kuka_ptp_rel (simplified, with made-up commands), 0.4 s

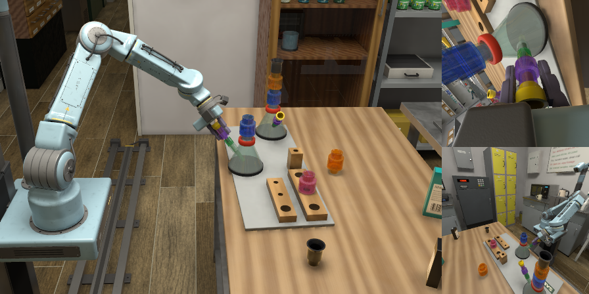R joints -76 45 -58 104 -15 31 144, 569 236 127, 60 -36 -71, -69 21 -69, 30. Torso joints 483. Base. Camera 467 -1154 869, 5 86 -50, 100 -5 2

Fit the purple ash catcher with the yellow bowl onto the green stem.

PTP_REL {A1 0.67, A2 0.52, A3 0.41, A4 0.08, A5 0.45, A6 -0.90, A7 0.19}
GRIP(0.2)
